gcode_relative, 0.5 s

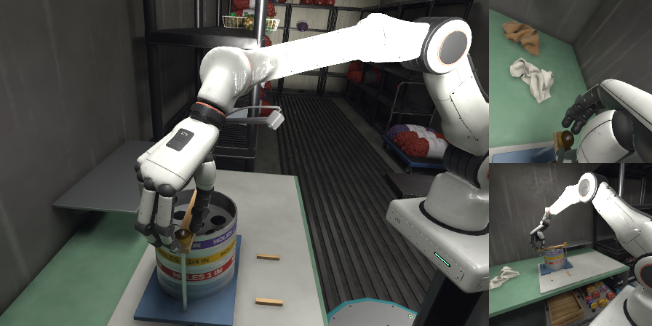R 805 98 231, 1 -1 -100, 78 63 0, 36, tips 21 38 177, 34 96 178, 9 95 177, -14 57 94, -30 55 85. Base. Camera 817 531 571, -23 -87 -43, -97 23 6

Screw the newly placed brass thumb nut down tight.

G91 G1 X0.7 Y-0.2 Z0.4 A0.0 B-0.1 C27.0 S36.4
